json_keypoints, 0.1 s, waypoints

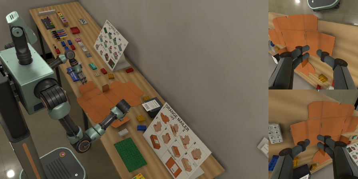R 468 -212 864, 14 47 -87, -6 88 46, 18, tips 0 -18 145, 12 18 147, -12 18 147. L 462 207 864, 12 -47 -87, 8 88 -46, 18, tips 0 17 145, 12 -18 147, -12 -18 147. Base. Camera -194 -1079 2158, 49 53 -69, 77 -63 6
{"right": {"points": [451.6, -267.6, 968.9, 468.9, -228.6, 855.1, 466.7, -194.7, 872.9], "thumb": [0.0, -17.5, 144.9], "index": [11.5, 18.0, 146.8], "middle": [-11.5, 18.0, 146.8]}, "left": {"points": [446.7, 263.3, 969.2, 463.0, 223.7, 855.5, 460.1, 190.1, 873.1], "thumb": [0.0, 17.3, 144.9], "index": [11.5, -17.8, 146.5], "middle": [-11.5, -17.8, 146.5]}, "base": [0.0, 0.0, 0.000]}

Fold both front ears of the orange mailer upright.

{"right": {"points": [410.5, -248.5, 958.1, 427.3, -209.9, 843.9, 424.7, -174.5, 862.6], "thumb": [0.0, -19.0, 145.2], "index": [11.5, 17.6, 146.9], "middle": [-11.5, 17.6, 146.9]}, "left": {"points": [405.6, 246.9, 957.7, 422.3, 207.8, 843.8, 419.6, 172.8, 862.3], "thumb": [0.0, 18.5, 145.2], "index": [11.5, -17.8, 146.2], "middle": [-11.5, -17.9, 146.2]}, "base": [0.1, 0.0, 0.000]}
